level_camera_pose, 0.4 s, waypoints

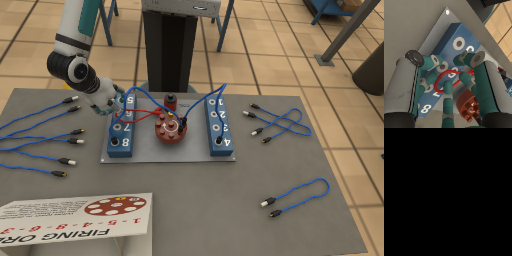R -211 625 486, 20 93 31, 97 -14 -21, 40, tips 0 -28 147, 27 -8 147, 17 23 146, -17 23 147, -27 -9 147. Base. Camera 1537, 10 84 54, 99 -12 0
R447656371520593531597486479040t500500500i500500500m500500500r500500500l500500500 B500500500

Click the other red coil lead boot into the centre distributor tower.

R448659368516594532597490480041l500499500
